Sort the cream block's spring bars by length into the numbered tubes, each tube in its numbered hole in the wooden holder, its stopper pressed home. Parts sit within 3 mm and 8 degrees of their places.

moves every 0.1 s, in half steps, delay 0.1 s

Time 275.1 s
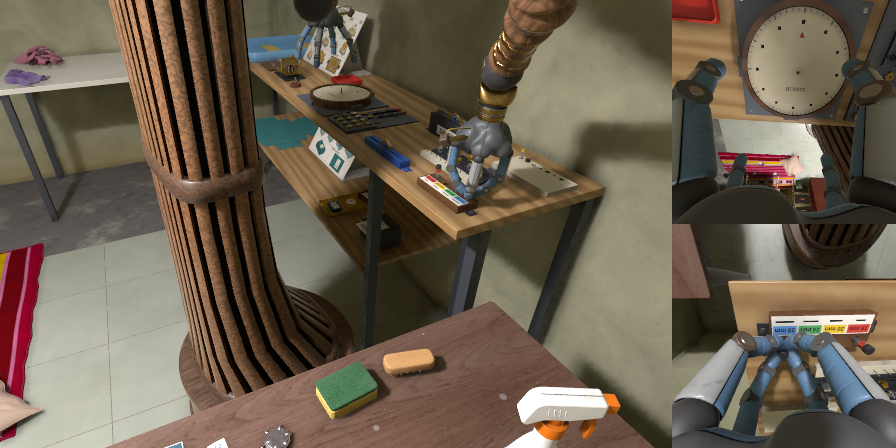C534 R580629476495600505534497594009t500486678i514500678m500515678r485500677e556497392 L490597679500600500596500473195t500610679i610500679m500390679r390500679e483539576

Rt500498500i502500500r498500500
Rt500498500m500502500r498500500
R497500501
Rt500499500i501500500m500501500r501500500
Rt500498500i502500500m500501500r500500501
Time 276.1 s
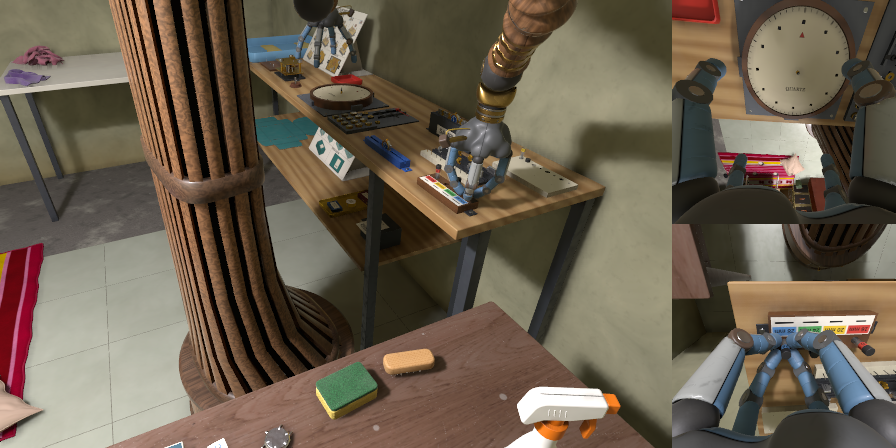C534 R579629476495600505534497594017t500482679i518500679m500518679r482500678e556498392 L490597679500600500596500473195t500610679i610500679m500390679r390500679e483539576

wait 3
Rt500498500i503500500m500503500r497500501
R497496501
R497492501
R497486501
R497478501
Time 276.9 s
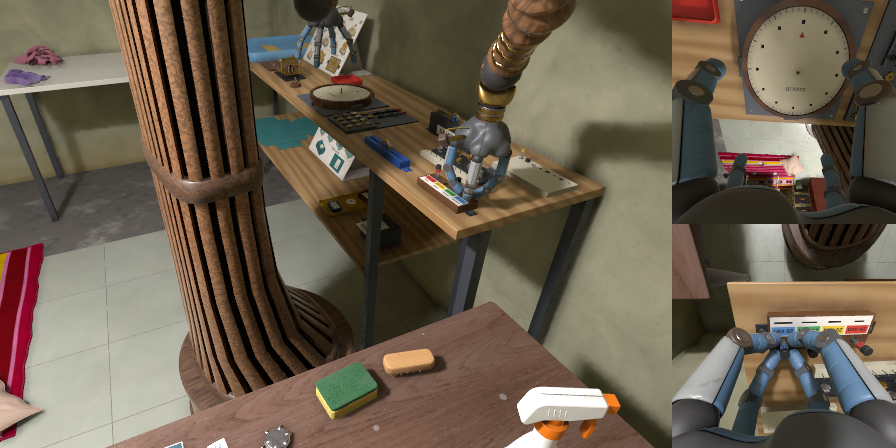C534 R579628476495600505534497594021t500480679i520500679m500520679r480500679e556497392 L490597679500600500596500473195t500610679i610500679m500390679r390500679e483539576

R497460501
R499448502
R508462511
R520484523
R540494541
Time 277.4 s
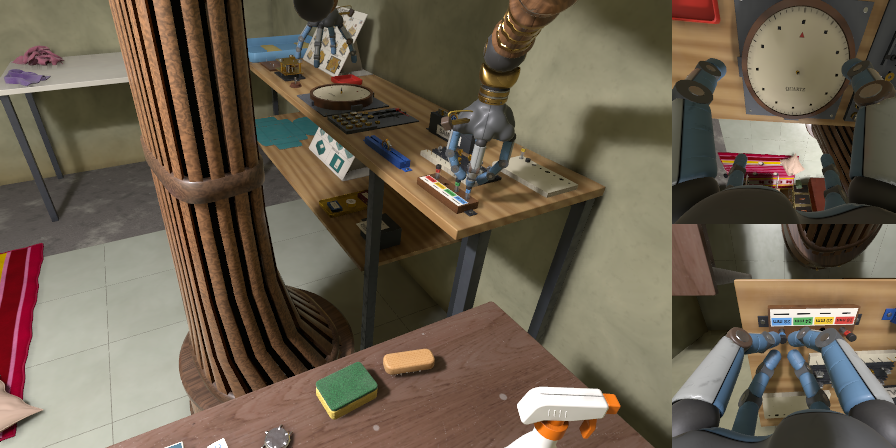C534 R580619477496600505534497594022t500480679i521500679m500521679r480500679e557493390 L490597679500600500596500473195t500610679i610500679m500390679r390500679e483539576

R557498558499500497500
R566498566
R569498570497500496500
R569498570e557510577
R569498570
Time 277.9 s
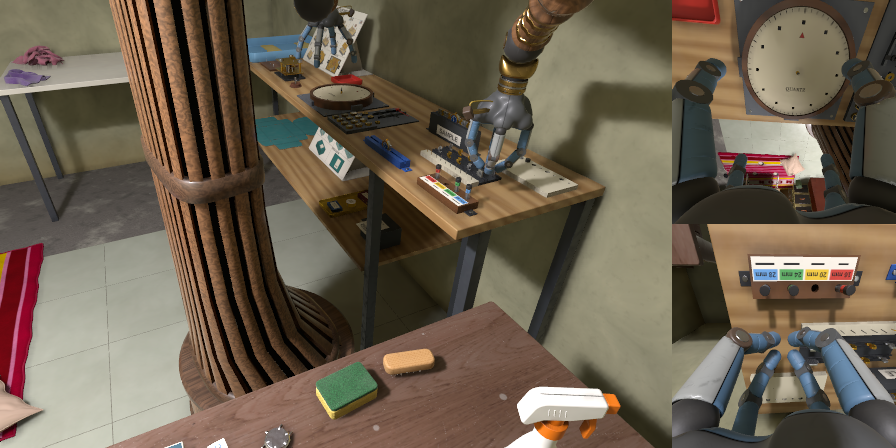C534 R596619492496600504534498594022t500480679i521500679m500521679r480500679e569496404 L490597679500600500596500473195t500610679i610500679m500390679r390500679e483539576

R570496568499500497500
R570496568497500496500
R570498568
R570498568500500496500e539502587
R570498568498500495500e536498592
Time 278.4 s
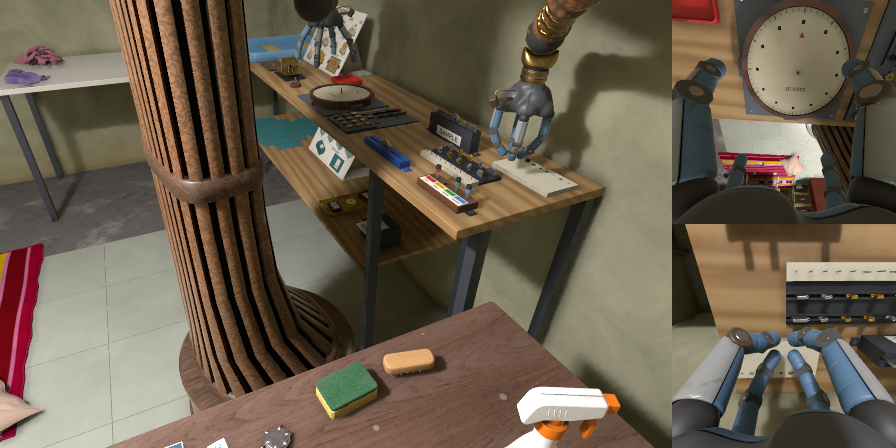C534 R616619511497600502534499594022t500480679i521500679m500521679r480500679e581499426 L490597679500600500596500473195t500610679i610500679m500390679r390500679e483539575

R570498568e530502596
R564500565499500497500e524504595
R555506557e516506589
R532516535500500496500
R512524512
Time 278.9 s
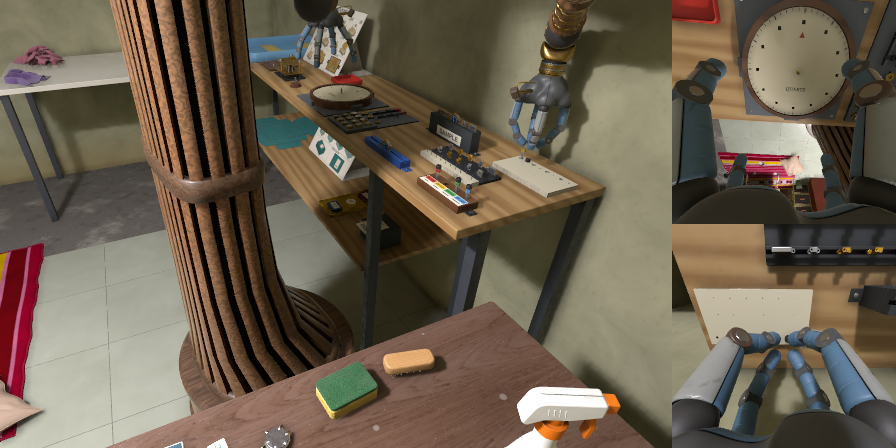C534 R635620529498600500534501594022t500480679i521500679m500521679r480500679e588499451 L490597679500600500596500473195t500610679i610500679m500390679r390500679e483539575

R500516500
R497504496
hold
hold
R495508502
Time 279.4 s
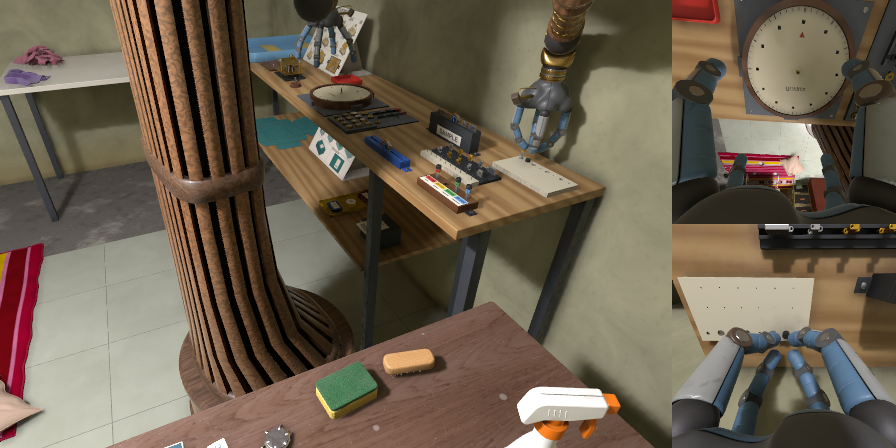C534 R637623531500600500534500594022t500480679i521500679m500521679r480500679e588501454 L490597678500600500596500473195t500610679i610500679m500390679r390500679e483539575

R495520502
R495530502
R496530503
R496526503
R497516501
